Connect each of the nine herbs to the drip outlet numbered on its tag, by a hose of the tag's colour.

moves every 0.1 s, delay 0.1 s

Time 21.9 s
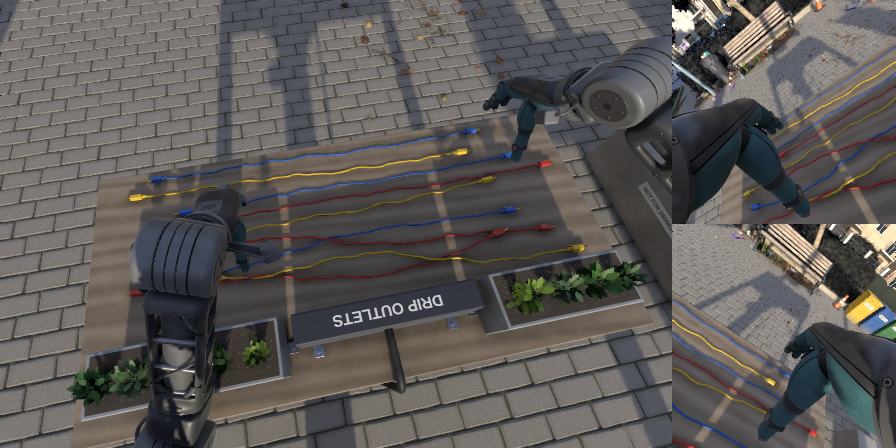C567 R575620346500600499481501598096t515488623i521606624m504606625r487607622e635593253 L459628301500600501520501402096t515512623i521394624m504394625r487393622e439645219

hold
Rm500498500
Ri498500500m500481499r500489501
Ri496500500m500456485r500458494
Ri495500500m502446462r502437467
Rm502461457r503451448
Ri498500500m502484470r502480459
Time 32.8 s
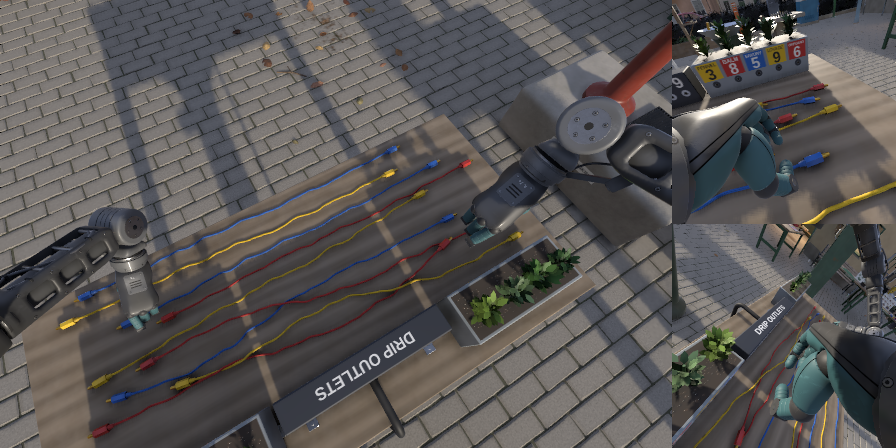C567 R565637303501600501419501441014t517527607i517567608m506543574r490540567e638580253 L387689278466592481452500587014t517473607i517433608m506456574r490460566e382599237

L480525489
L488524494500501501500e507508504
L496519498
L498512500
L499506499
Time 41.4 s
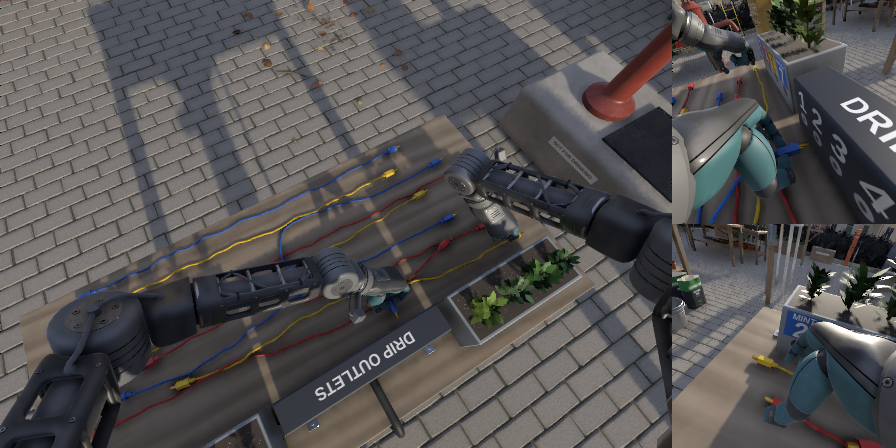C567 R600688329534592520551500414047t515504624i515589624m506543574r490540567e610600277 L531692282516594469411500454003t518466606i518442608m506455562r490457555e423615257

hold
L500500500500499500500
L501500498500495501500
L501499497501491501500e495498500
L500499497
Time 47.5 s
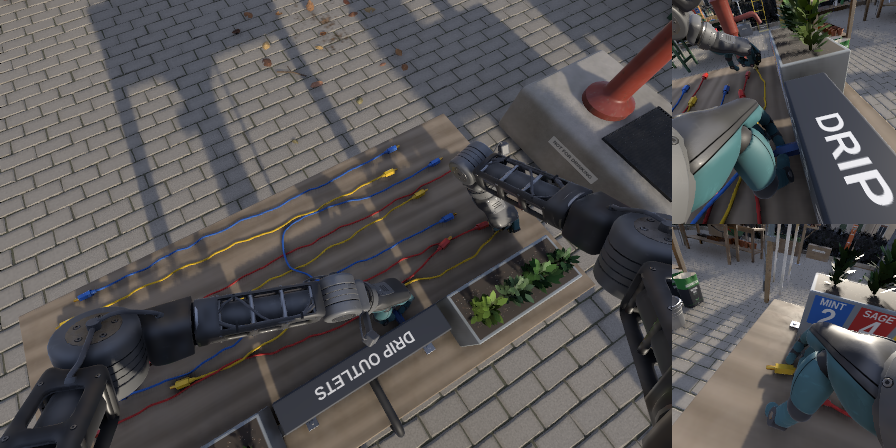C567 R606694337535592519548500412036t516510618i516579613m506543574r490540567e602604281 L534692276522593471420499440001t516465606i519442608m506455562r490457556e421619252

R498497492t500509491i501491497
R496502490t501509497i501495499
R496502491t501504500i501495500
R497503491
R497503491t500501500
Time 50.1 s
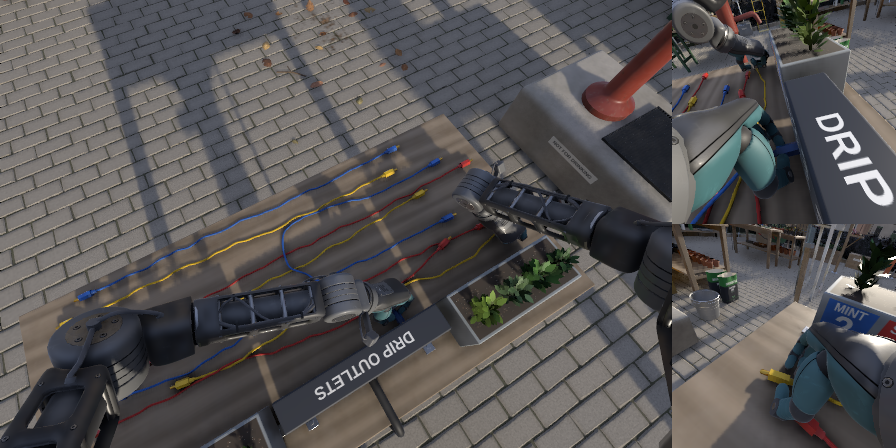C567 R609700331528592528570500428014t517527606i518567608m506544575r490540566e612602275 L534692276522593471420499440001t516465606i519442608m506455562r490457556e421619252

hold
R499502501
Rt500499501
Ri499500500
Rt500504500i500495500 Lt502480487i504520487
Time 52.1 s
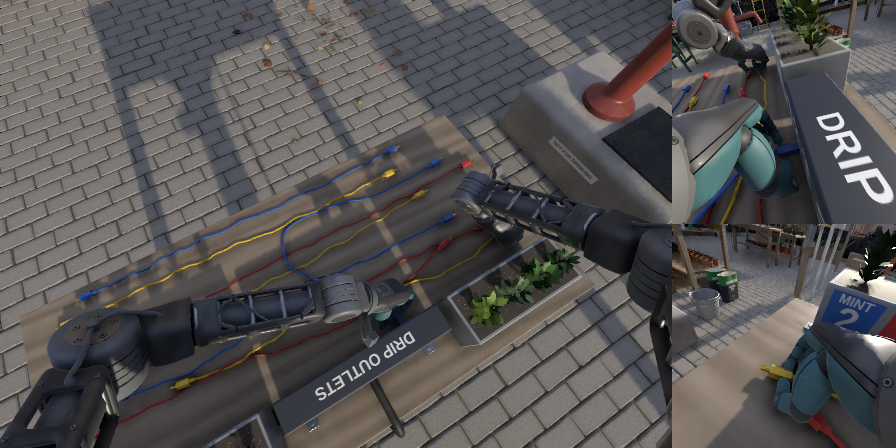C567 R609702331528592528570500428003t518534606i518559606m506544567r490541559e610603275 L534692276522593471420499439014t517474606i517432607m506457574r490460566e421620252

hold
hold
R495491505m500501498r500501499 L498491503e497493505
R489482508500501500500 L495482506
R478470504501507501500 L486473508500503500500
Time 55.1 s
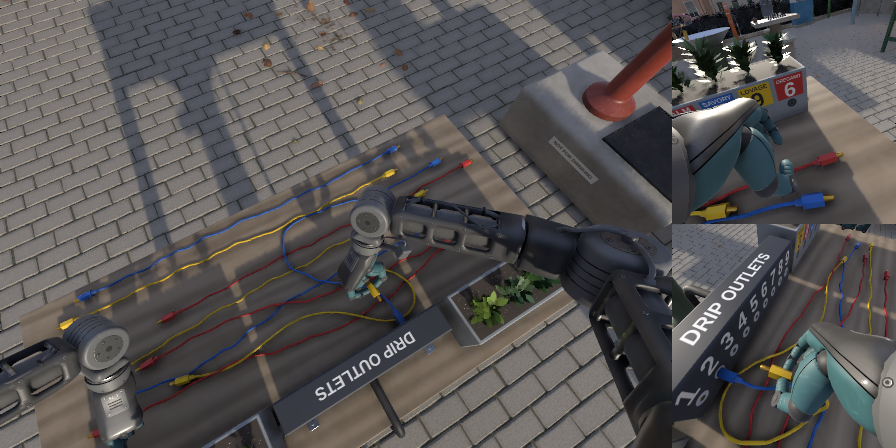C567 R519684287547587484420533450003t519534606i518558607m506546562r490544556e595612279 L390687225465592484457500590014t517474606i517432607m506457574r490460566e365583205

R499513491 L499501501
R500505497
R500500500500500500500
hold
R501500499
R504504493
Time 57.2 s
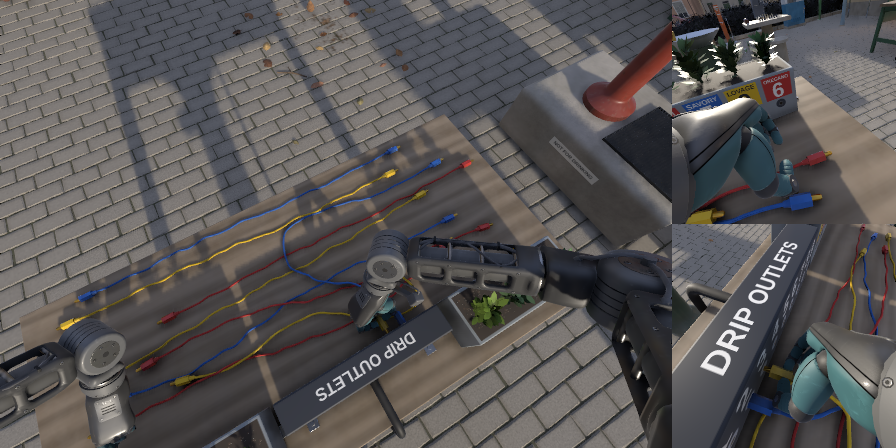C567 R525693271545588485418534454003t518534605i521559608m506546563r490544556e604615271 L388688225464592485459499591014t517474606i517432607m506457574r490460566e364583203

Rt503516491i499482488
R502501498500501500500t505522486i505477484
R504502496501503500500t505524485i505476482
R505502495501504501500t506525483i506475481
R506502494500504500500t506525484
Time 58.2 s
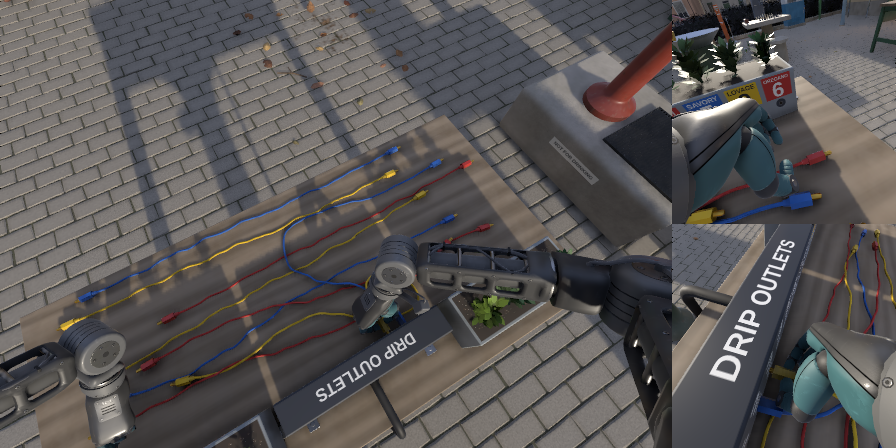C567 R526693269543589483415534461001t515536604i518558608m506546563r490544556e608615269 L388688225464592485459499591014t517474606i517432607m506457574r490460566e365583203

R507503490499501499500
R507503490
hold
hold
R508504488500501500500
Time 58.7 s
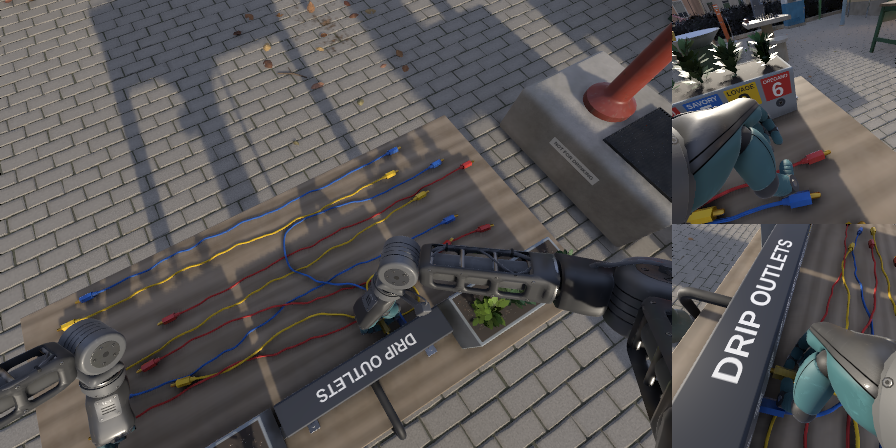C566 R527693269543588482414534463001t514536604i518559608m506546563r490544556e609615268 L388687225464592485459499591014t517474606i517432607m506457574r490460566e365583203

R510504486500502500500
R511505486499502499500
R511505486
R511504485499500499500
R511503485
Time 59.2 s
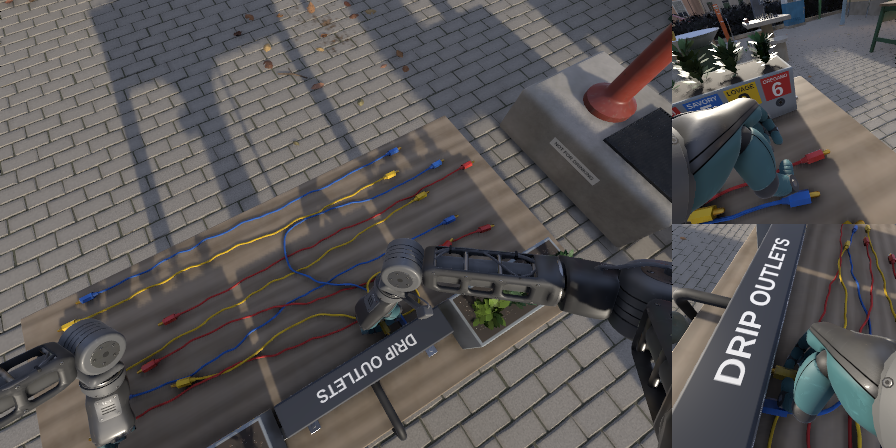C566 R527694269542589481412534466000t514537604i518559608m506546563r490544556e610614267 L388687225464592485459499591014t517474606i517432607m506457574r490460566e365583203

R510503484499500499500
R509504483
R510505483498500499500
R509506486
hold
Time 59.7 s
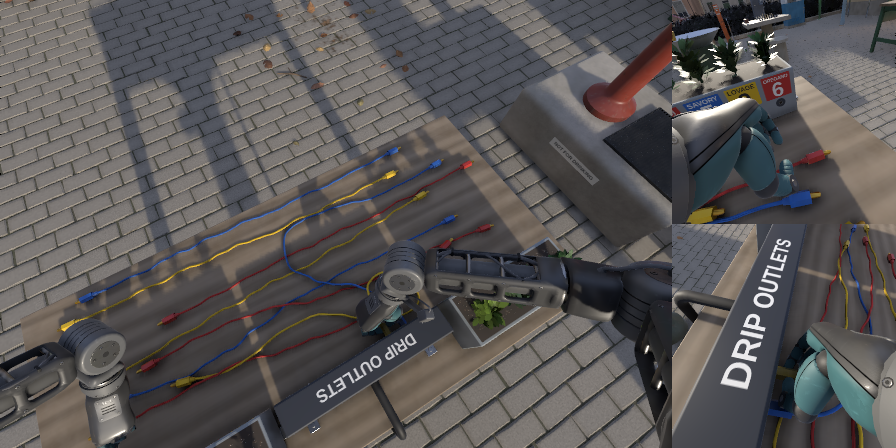C566 R528693267542589481412534468000t513537603i518559608m506546563r490544556e611614267 L388687225464592485459499591014t517474606i517432607m506457574r490460566e365583203

Rt508523486
R509506486
hold
R508506488
R503503496499499499500
R498500504499500500500
R498500505e496497506
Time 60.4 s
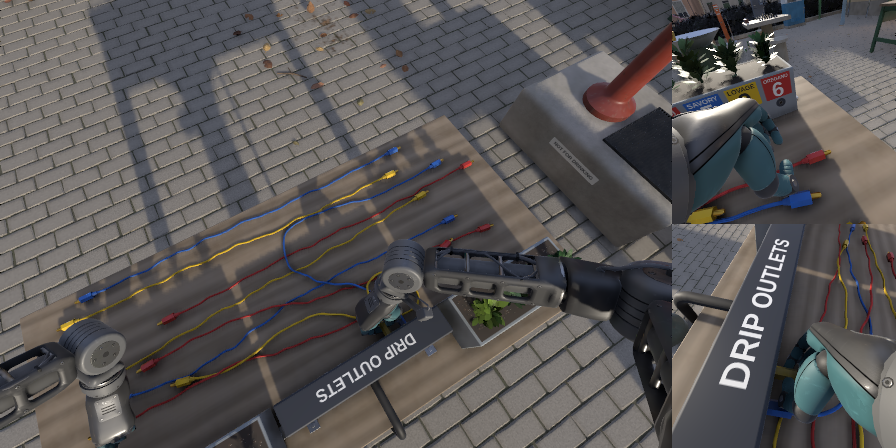C567 R527693268542588480412535468000t513537604i518559608m506546563r490544556e610614267 L388688225464592485459499591014t517474606i517432607m506457574r490460566e364583203

Re498497504
R499500504t506521487i505476483m500500499
R499500503501500500500t507523485i506474481
hold
hold
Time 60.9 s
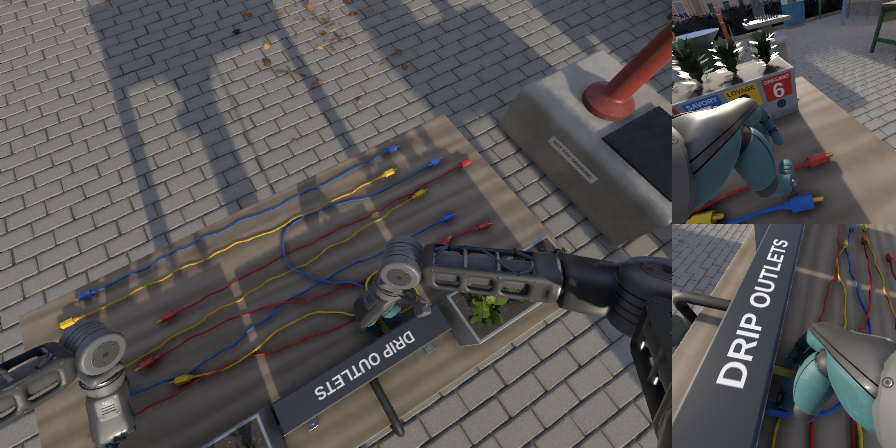C567 R527693269542589480412534468000t515537604i519558608m506546562r490544556e609614269 L389688224464592485459499591014t517474606i517432607m506457574r490460566e364583203

L489508496
L479517492499500500500
L476521490
L481521493
L488519495
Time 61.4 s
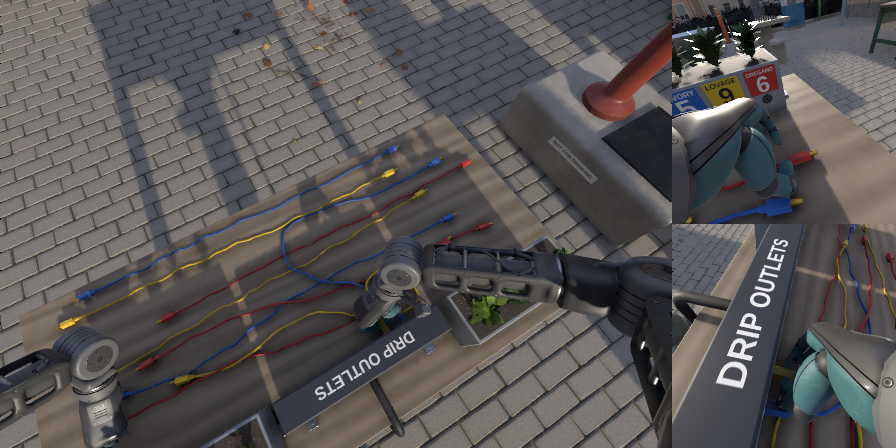C567 R527693269542589480412534468000t515537604i519558608m506546562r490544556e609614269 L381694221464592484459500591014t517474606i517432607m506457574r490460566e365584203

L494517497
L498512500
L499508501
L499504501
hold
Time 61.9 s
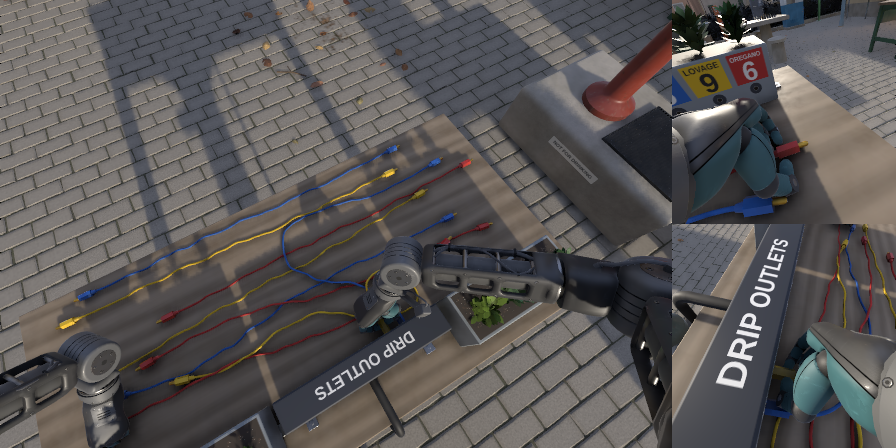C567 R527693269542589480412534468000t515537604i519558608m506546562r490544556e609614269 L379701220464592484459500591014t518473606i517432607m506457574r490460566e366588205

Rt505524484
Lt499501501
Rt504518489i504479487 Lt500496501i501505500
R499499503t502506497i501492496
R500499503t501499500i500501500 L499500500i501505500
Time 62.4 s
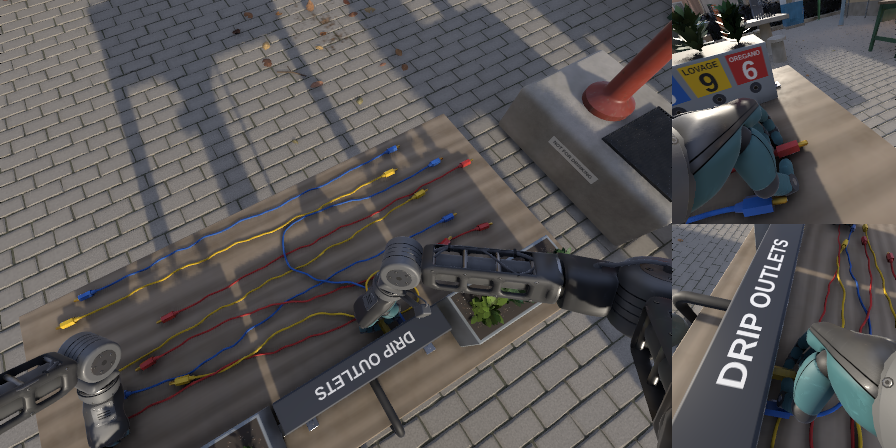C567 R527693269542589480412534468001t514536604i519559608m506546562r490544556e609614269 L379701221464592484459500591011t518472606i518435608m506457574r490460566e366588205

R501499502t501497500i500503499 Li500505500
R501500501t500495500i500504499 Lt499498500i500505500
Rt501490502i499508499m500499505r500498504 Lt499498500i500505500
Rt502493502i499507499m500499506r500497506 L501501499t500499499i501503499
Rt502495502i499504500m500500506r500497507 Lt501491496i502508495m500500497r500500497
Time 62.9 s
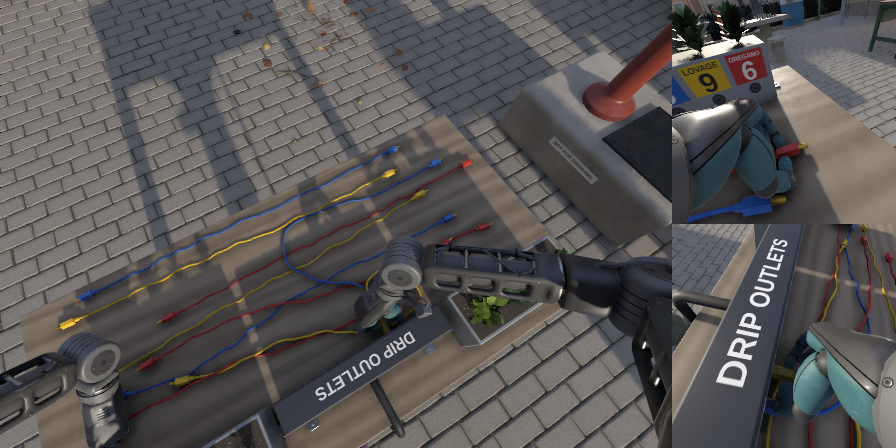C567 R527693269542589480412534468012t515529605i518567608m506545565r490542558e610614268 L379701220464592484459500591005t518469606i518441608m506457574r490460566e366588205

Rt502498501i499500500m500500506r500499505 L501501500t502485493i503514491
Rt502498501i500499500m500499505r500500504 Lt501485493m500500497r500500497
Ri500499500m500499504 Lt501488495i501510496m500500497r500500497
Lt501493497i501506498m500500497
Rm500500502 Lt501492496i502508497m500500497r500500497
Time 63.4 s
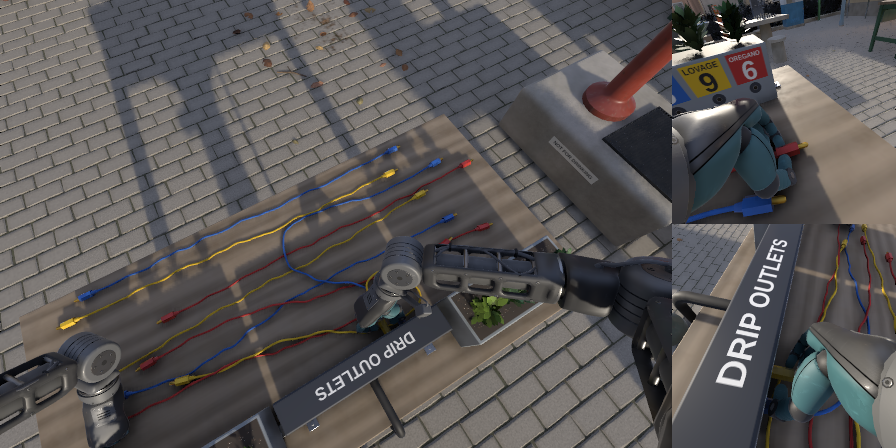C567 R527693269542589480412534468016t518525607i517568608m506544573r490540566e610614268 L379701220464592484459500591002t518467606i518442607m507457570r490460562e366588205

Rm500500502 Lt501490495i502510496m500500497r500499497
R498496501t499500500 L502494500t501487493i502512494m500500497
R494488503t499501500m500500502 L504484501t501489494i501511494m500500497r500499497
R491477509500497501500 L514473508500496499500t501490494i501510495m500500497
R493470516499493501500m500500499 L530466516499489499500t501493496i501507497m500499498r500499498e498489502
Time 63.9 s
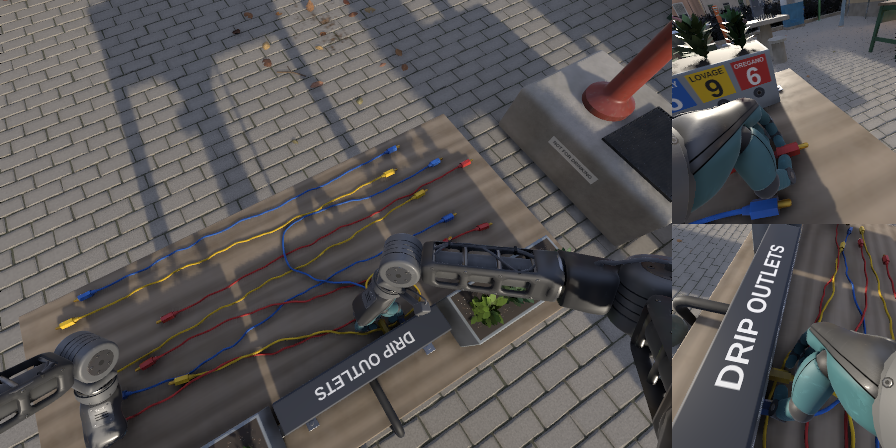C567 R526690270542589480412534468015t517525607i517568608m506543575r490540566e609613269 L380697221464592484459500591002t518467606i518442607m507457565r490458557e365586204

R501470524498486502500m500500499 L544463523498484498500
R513476530497479503500 L550463526497482498500t501491495i502509496m500499499r500499499
R521482533496474504500 L550463525497481498500t501489493i502511494
R524485533495472503500 L550464524497481498500t501487492i502512493
R524488534495471503500 L552467525498481498500t501485491i502514492
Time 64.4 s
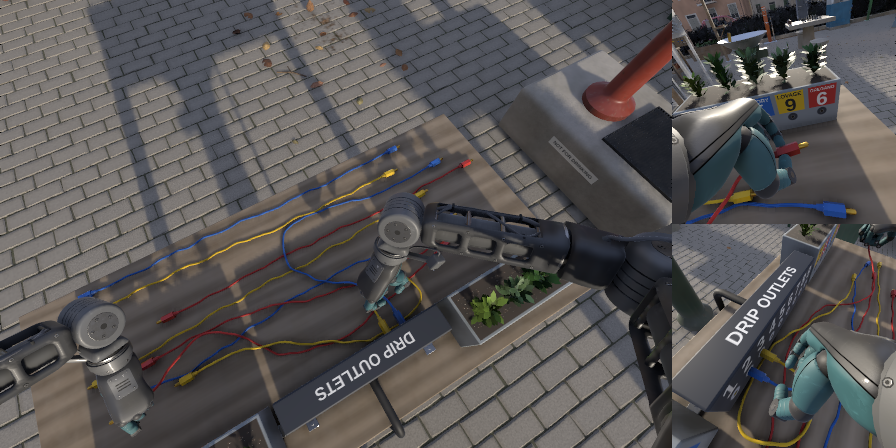C567 R530678284542590489425528440015t517526607i517568608m506543574r490540566e607608275 L403678232474592472434504575003t518467606i518442607m507455563r490457555e365583207

R523491535495471502500 L554472526498480498500t502484490i503515491
R524495535494472502500 L556480527498478497500t502483490i503516491e506503522
R524498535494472501500 L557489527498478497500e507505524
R524501534494472501500 L558495528499477497500e509507525
R524502534495471500500 L559499528499477497500
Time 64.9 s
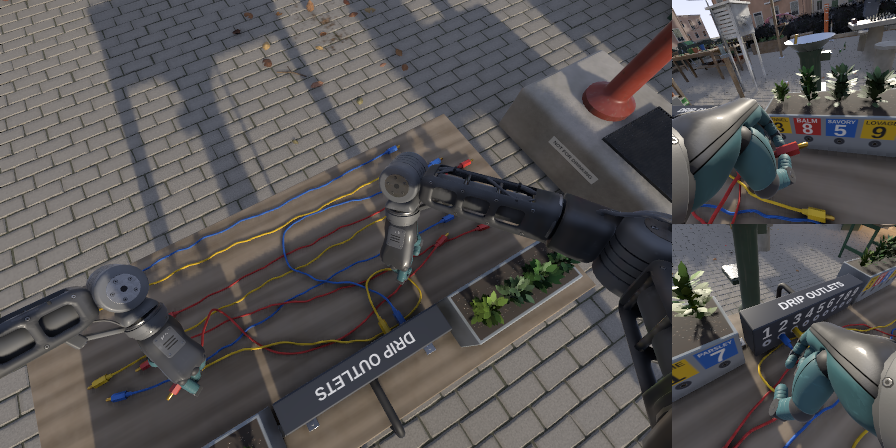C567 R542674302540592501463517409015t517526607i517568608m506543574r490540566e602604280 L432666245490592462412510547002t518466606i518442607m507455563r490457555e367584216

R524505534495471500500 L559501528499477497500
R524511535495472499500 L558502527500478496500
R524517534494472499500 L555504525500479497500e512513519
R523521534494471498500 L549507522500481497500e512511518
R523524535495471498500 L543509520501483498500
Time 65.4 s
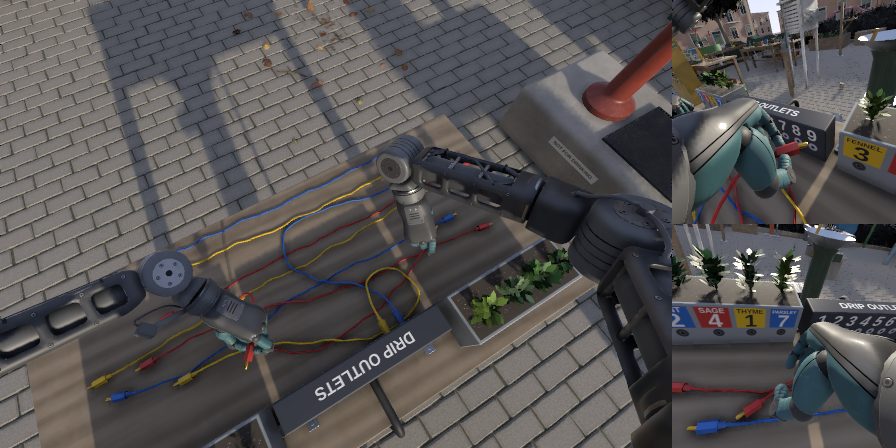C567 R555679320537592511511507401015t517526607i517568608m506543574r490540566e594602286 L463666258510591460402516511002t518466606i518442607m507455563r490457555e373590228

R523526535495472498500 L537511517501485498500
R519521527496478498500 L533513515501487498500
R510511514499488499500 L528513513501488498500
L526512512502489499500
R500501500501499500500 L525512511502490499500e511508510
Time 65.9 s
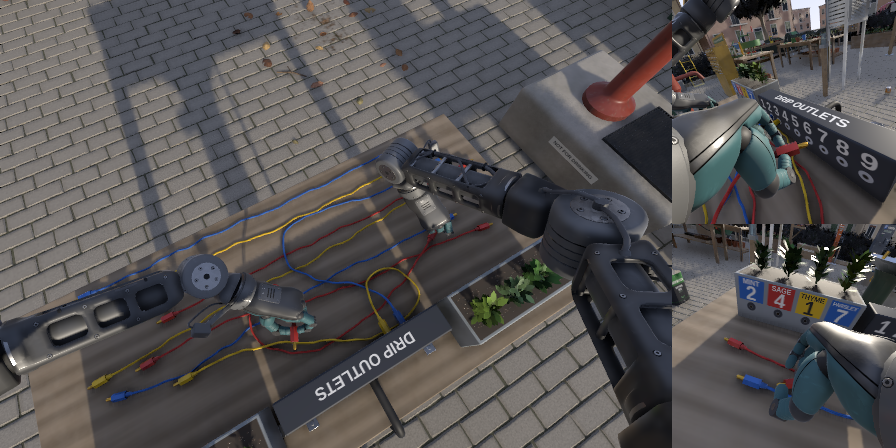C567 R563688333535592517545500411015t517526607i517568608m506543574r490540566e584603288 L481672266523591464403519487002t518466606i518442607m507455563r490457555e380597235

L525512511501491499500t502487493i503512494e512507512
L524512511501491499500t502490494i502510495e513509511
L524512511501491499500t501493496i499507497r500499500e513510510
L525512510501490498500t502493496e514510510
L525512511501490498500
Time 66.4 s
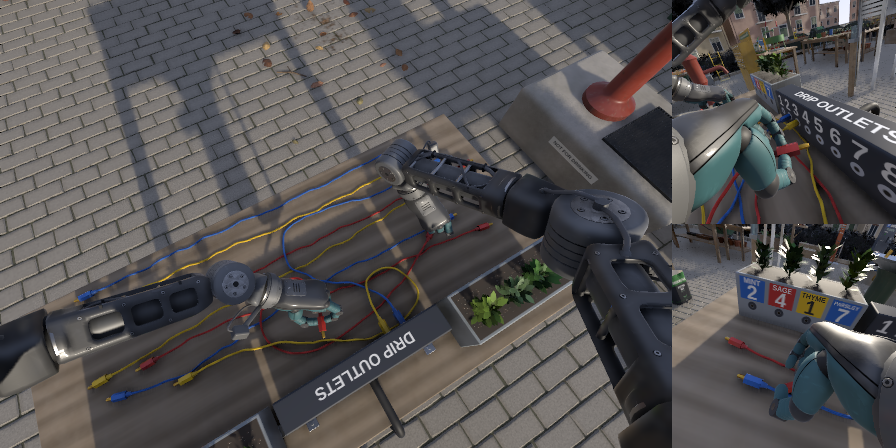C567 R563689333535592518545500411015t517526607i517568608m506543574r490540566e584603288 L494678272530591470406521472003t518466606i520442608m507455563r490457555e386601240

L525512510501491499500
L524511511501491499500
L525511511501490499500
L522514507500491499500
L519517501500494499500t501492495i501508496r500501500
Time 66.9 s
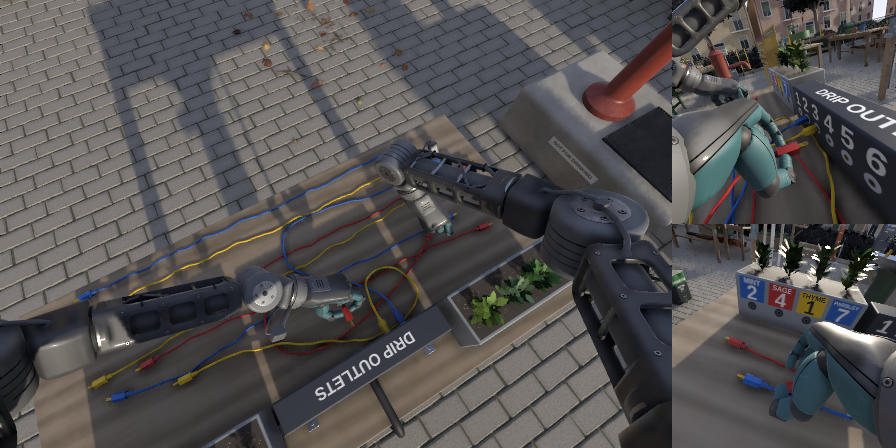C567 R563689333535592518545500411015t517526607i517568608m506543574r490540566e584603288 L507684278537590476413524457003t519467606i519442608m507455563r490456555e394605246

L513516497t501493496
L506509497501498500500
hold
Li501507497
hold
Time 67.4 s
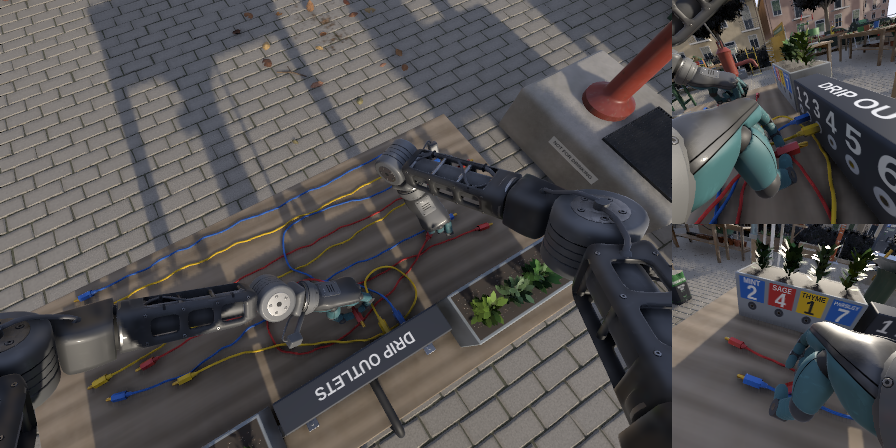C567 R563689333535592518545500411015t517526607i517568608m506543574r490540566e584603288 L511689277539590478416525453003t519467606i518442608m507455563r490457555e399608249

hold
hold
L500500500
hold
hold
L504506493501501501500e506496507
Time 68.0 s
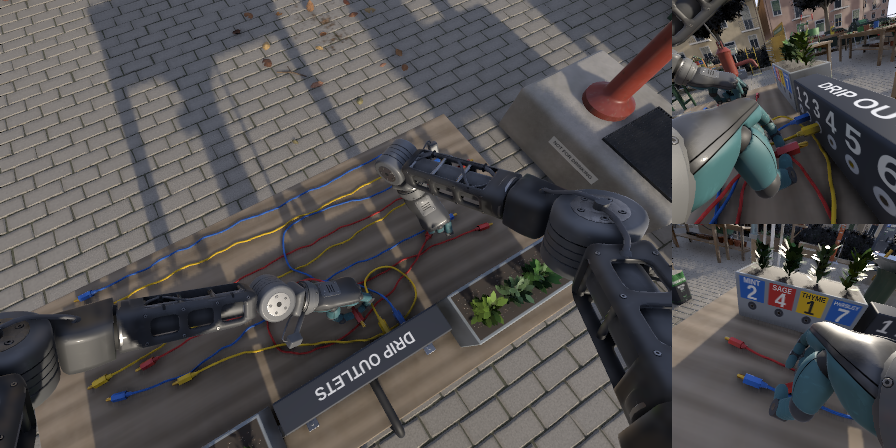C567 R563689333535592518545500411015t517526607i517568608m506543574r490540566e584603288 L511689277538590478415525453003t519467606i518442608m507455563r490457555e399608249

L508511487501502502500e512492514
L510509484e515487519
L509504486
L506501488
L504501491
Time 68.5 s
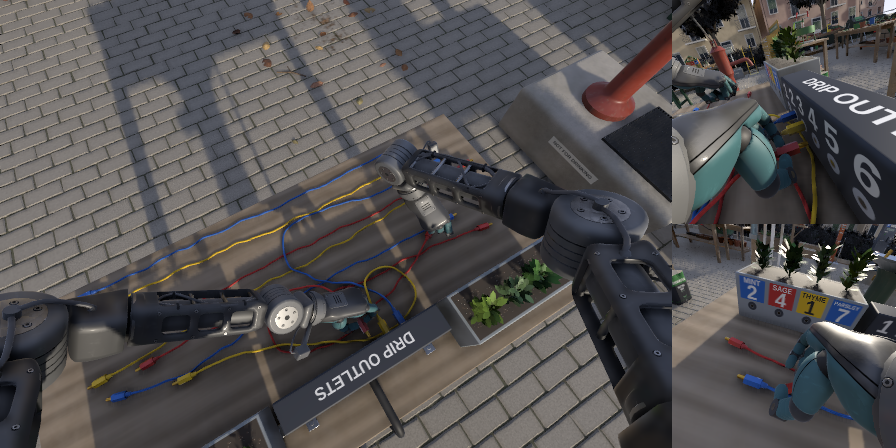C567 R563689332535592518545500411015t517526607i517568608m506543574r490540566e584603288 L515692272537591479414524455003t519467606i518442608m507455563r490457555e405603256

L503501492
L503501493500501500500
L502500495
Lt501491495i502509496
Lt501489494i502511494
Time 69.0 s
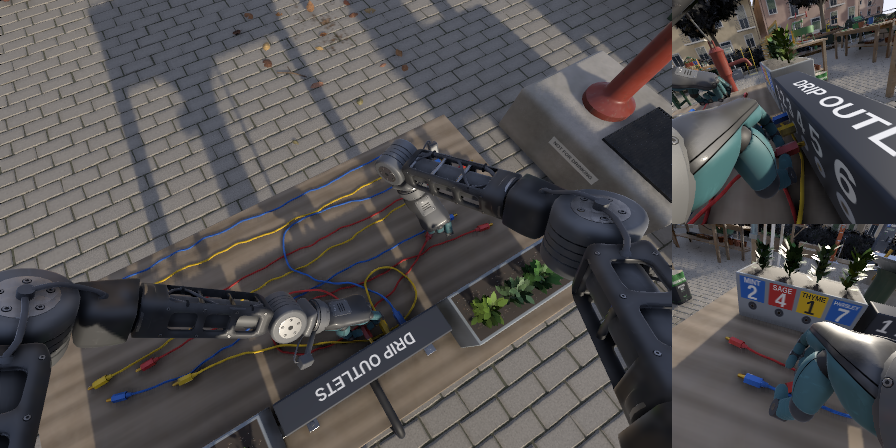C567 R563689333535592518545500411015t517526607i517568608m506543574r490540566e584603288 L516692269537591479414524455003t519467606i518442608m507455563r490457555e409599260

Lt501487493i502513493
L502501495499500500500t502483490i504516490
L503502491498498500500t503476484i505523484r500500501
L503504488498496500500t504475483e518484515
L503504487498495500500t504475483i506524483
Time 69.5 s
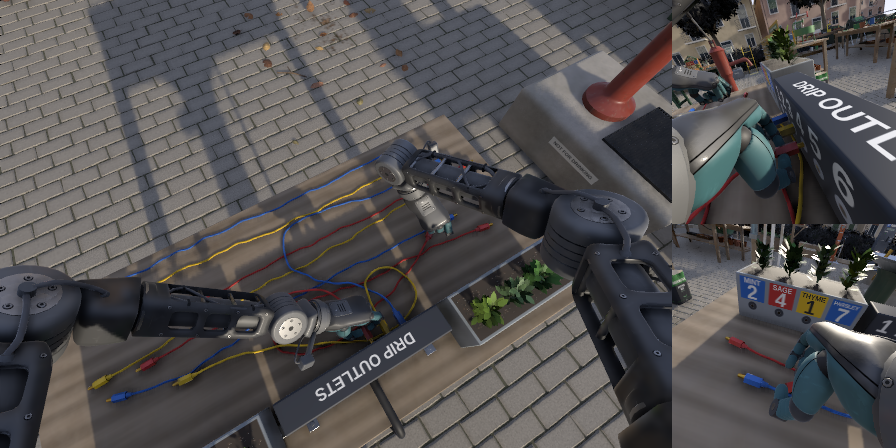C567 R563689333535592518545500411015t517526607i517568608m506543574r490540566e584603288 L517692268537590478415524454002t518466605i518442607m507455563r490457556e410597261

L503503486498496500500i506525483
L505503481497496499500r500500499e505503501
L507504475496496499500e502509498
L507504474496497499500e501509497
L507503476t505477486i506526481e503506499
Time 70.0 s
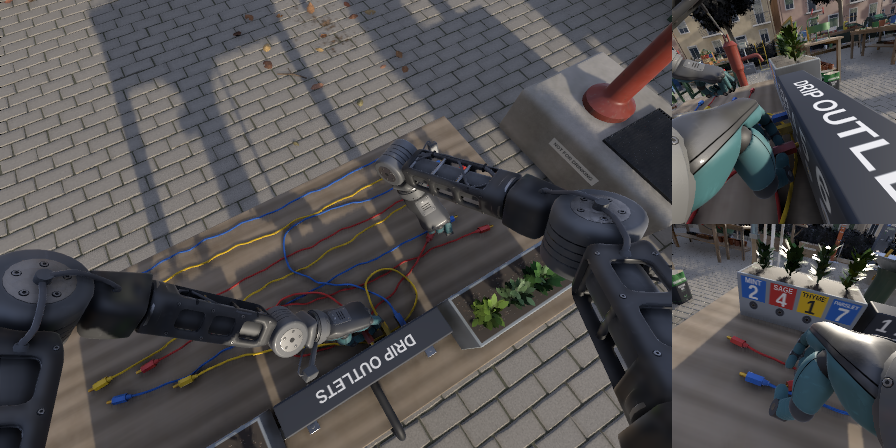C566 R563689333535592518545501411015t517526607i517568608m506543574r490540566e584603288 L517693266540589480420523445000t516463604i518441608m507455563r490457556e413595263

L506504476498501500500e502505499
L506505476498501500500e504505500
L507505477498501500500e506504501
L508505477498501500500e508504502
L509504477e507503502
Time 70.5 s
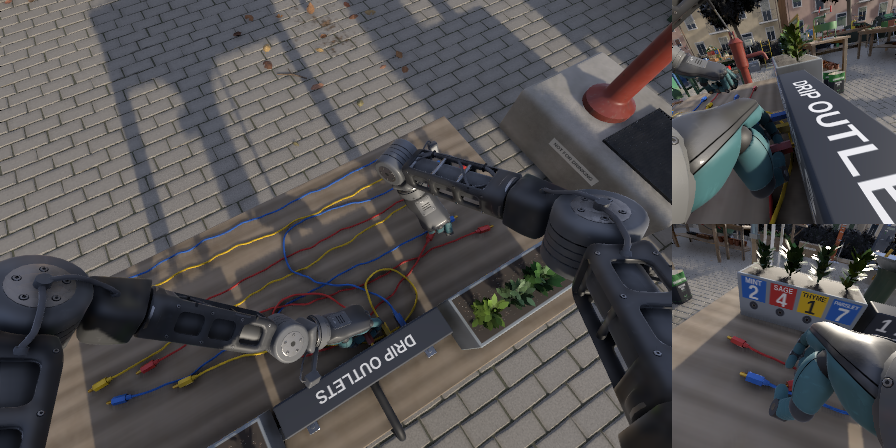C566 R563689333535592518545501411015t517526607i517568608m506543574r490540566e584603288 L517693264541589480422523442000t513461602i518439608m507455563r490457555e413596262

L508503476498502500500e508501503
Le507500503
L506503480t509481489i507528480
hold
hold
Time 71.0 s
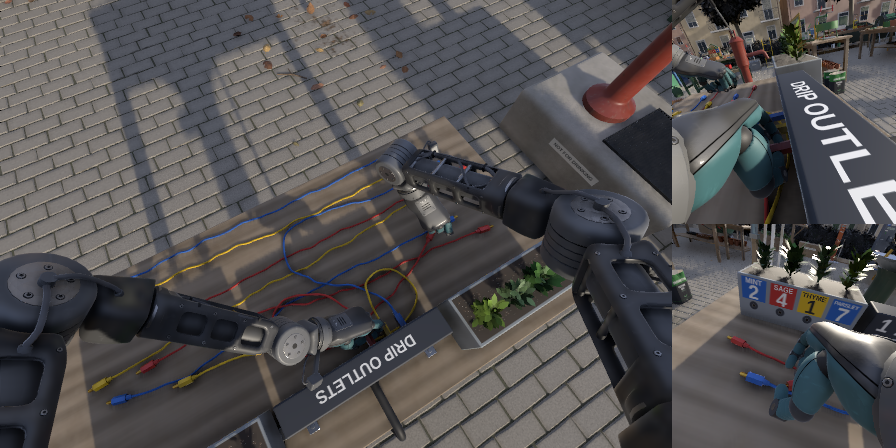C566 R563689333535592518545501411015t517526607i517568608m506543574r490540566e584603288 L518693264541589479423522441000t512461602i518439608m507455563r490457555e414596263

R511509500 L502502493499501500500
R521517505 L497501504500501500500
R524522505499499500500 L497500505
R518520506 L497500504
R510518506
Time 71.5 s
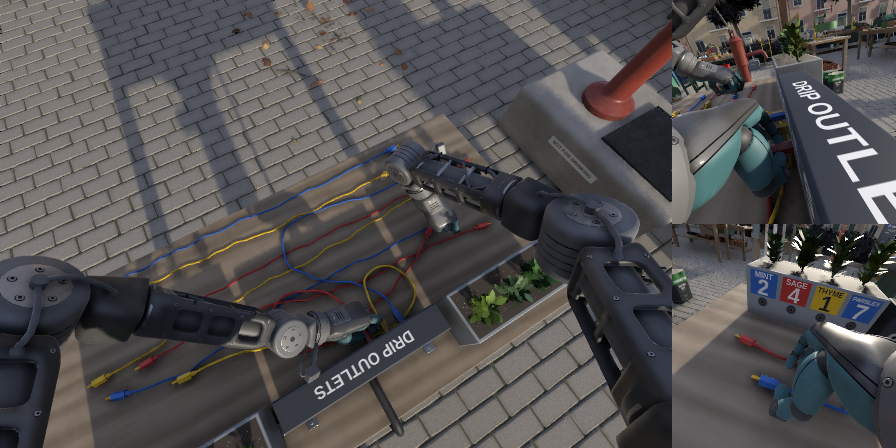C567 R570695336534592517546500411015t517526607i517568608m506543574r490540566e582605288 L517693265541589478422522441000t514462603i518440608m507455563r490457555e412596263

R505517503 Lt506479487
R501513501 L498500503
R499508501
R499504501 L498500503500499500500
hold
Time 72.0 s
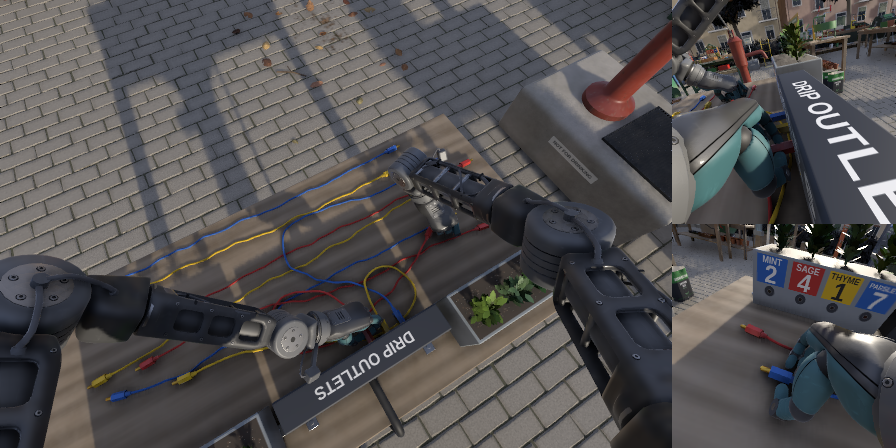C567 R573701337534592518546500411014t517527606i517568608m506543574r490540566e578609287 L517693265541589479422522442000t515462603i518440608m507455563r490457555e412596263

hold
hold
R500501501t500504500i501495500 L498500503t504484490i505522486
R500500501 L499500502t501494497i501509496
Ri500495500 L499500501t500501500i500499500
R499500500t500502500i500495500 Lt501503501i500497500
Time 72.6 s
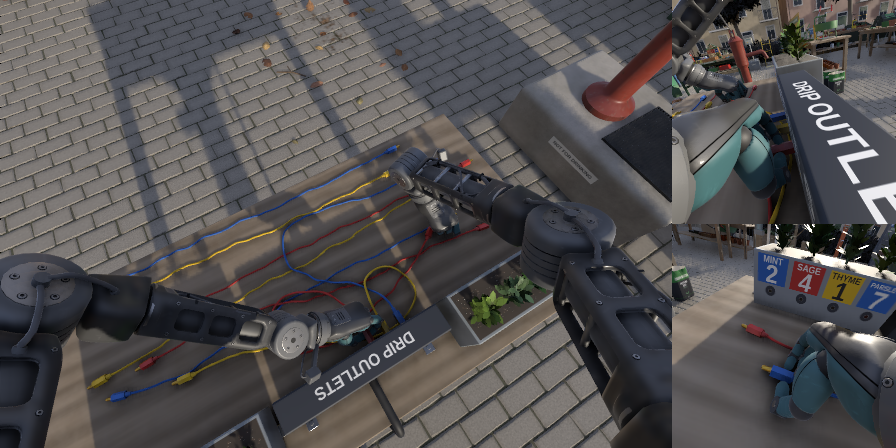C567 R573701337534592518546500411009t518530606i518564608m506543574r490540566e578609287 L518693265541589479422522441000t514463603i518440609m507455563r490457555e412595263

Rt500502500i500495500 Lt500505501i499496499
Rt500502500i501495500 Lt501510502i499493498m500501505r500502505
R499500500t500501499i500497499 L500500500t502508502m500501506r500501505
Rt501509496i502492495m500500498r500500498 Li499493500m500500506r500501505
Rt502515492i503486491m500500497r500500497 Li499495500m500500506r500501506
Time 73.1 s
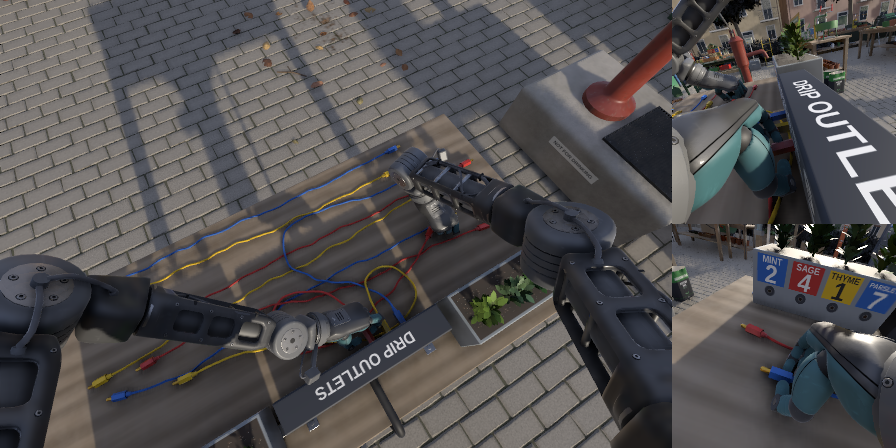C567 R572701337534592518546500411005t518531606i518559608m506543574r490540566e578609287 L517693265541589479422522441013t516473605i517434607m507456568r490458560e412595263

Rt501512494i502489494m500500497r500500497 Lt501500501i499495501m500500506
Rt501509496i501493498m500500497r500500497 Lm500501505r500501504
Rt500508497i501494499m500500497r500500497 Lm499500504
Rm500500497r500500497 Lm499499504
R502499500i501493497m500500497r500501497
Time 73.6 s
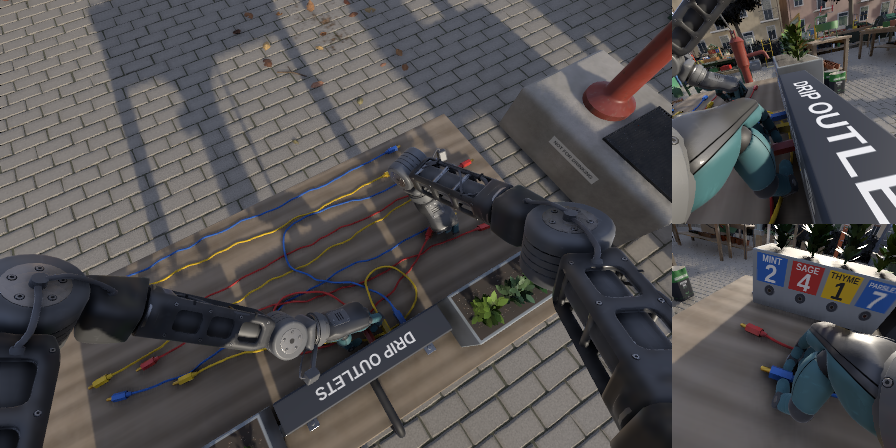C567 R572701337534592518546500411003t518533606i519558607m506543569r490541560e578609287 L517693265541589479422522441014t517473606i517432607m506457573r490460566e412595263

Li499497502m500499504
Rm500500497r500501498
Li499498502m500499503
Rm500501498r500501498
L501498502i500499501
L498491504i500499500
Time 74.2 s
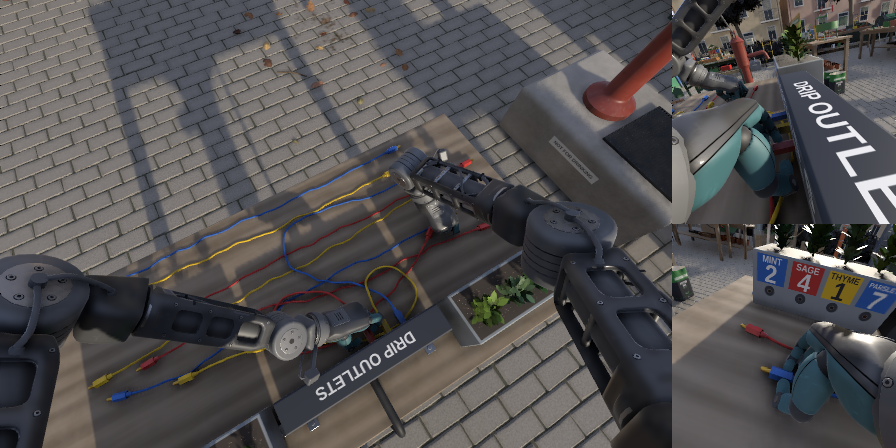C567 R573701337534592518546500411003t517533607i518558607m507544564r490542557e579609287 L517692265541589480423523441014t517473606i517431608m506457575r490460566e412595263

Rm500501499 L493482507m500499501
L487474510i500501499m500500499
L483470518i500502499m500500498
L482467529
L481466539
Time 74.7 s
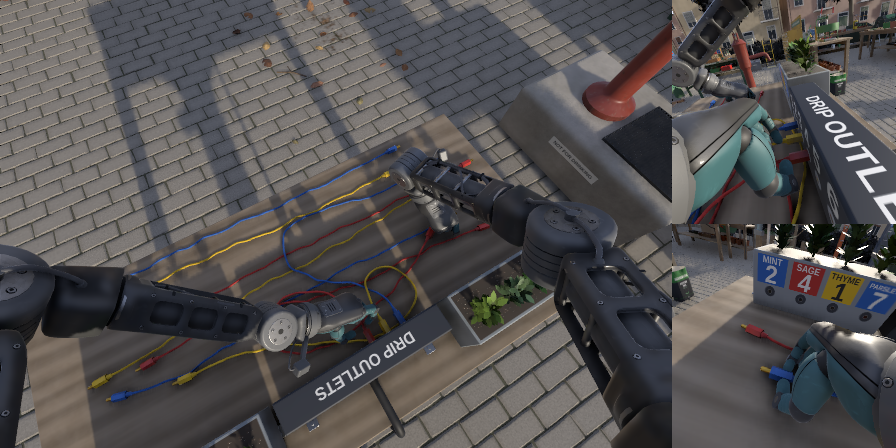C567 R573701337534592518546500411004t517533607i518558607m506545563r490543556e579608287 L512683270541589479422522441015t517473606i517431608m506456576r490460566e406586263

L480466544
L479466545
L480466545
L480466545e484500487
L480466545e490498492
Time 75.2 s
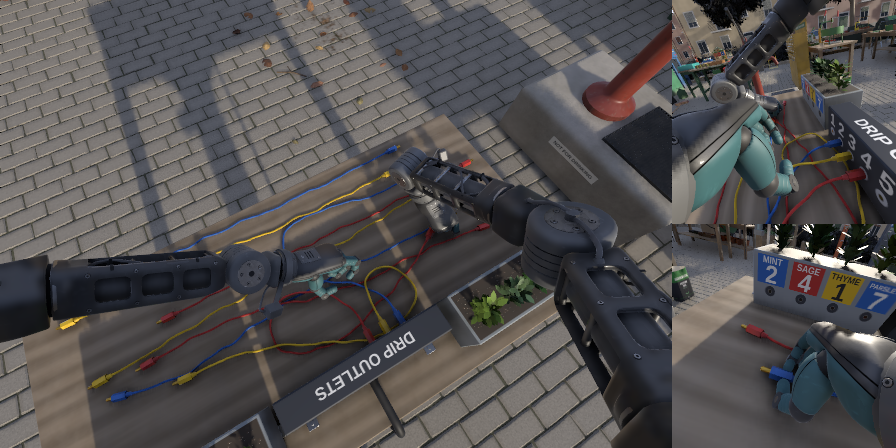C567 R573701337534592518546500411004t517533607i518558607m506545563r490543556e579608287 L502665291541589479422522441014t517473606i517432608m506456575r490460566e393583255

L484473535e495498496
L492486518e498500498
hold
Rt502508495i501493497r500501500
hold
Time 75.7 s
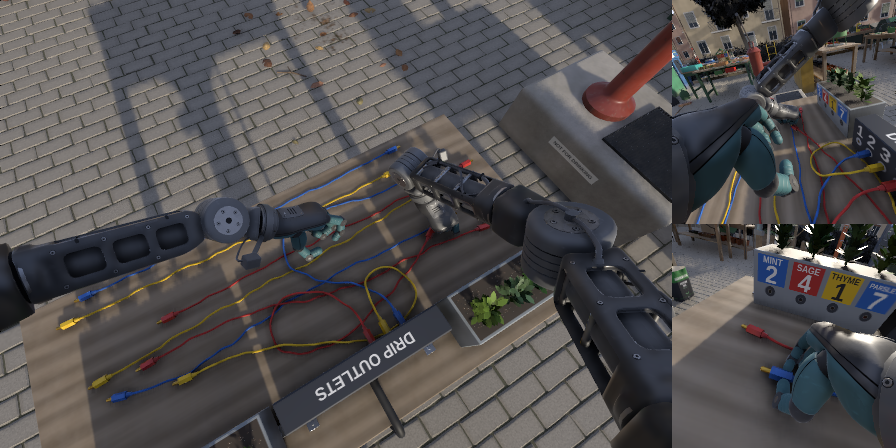C567 R573701337534592518546500411004t517533607i518558607m506545563r490543556e579609287 L496655305541589479422522441014t517473606i517432608m506456575r490460566e390582253

hold
hold
L487507489500511501500e495513492
L474513479500522502500e492519487
L466517473499528502500e492517487
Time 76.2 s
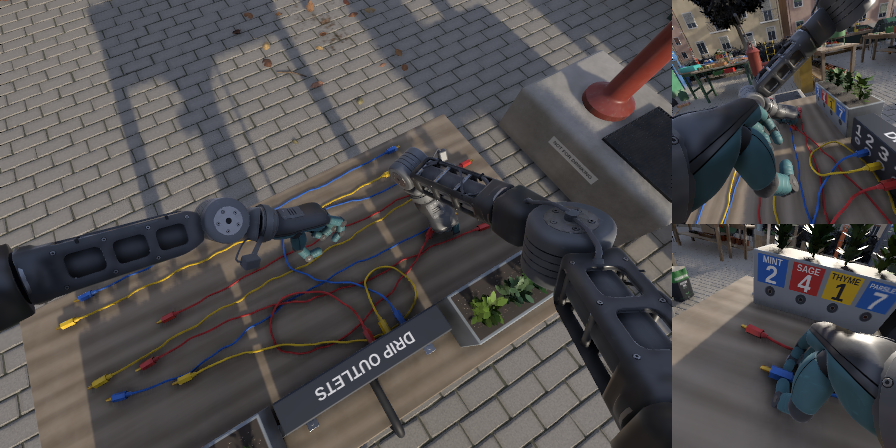C567 R573701337534592518546500411004t518533606i518558607m506545563r490543556e579609287 L494655303539589477419521445014t517473606i517432608m506456575r490460566e390584252

L468515473499528502500
L469516473499528503500
L468516472500528503500
L468516472500528503500
L468516472500528503500e502500502
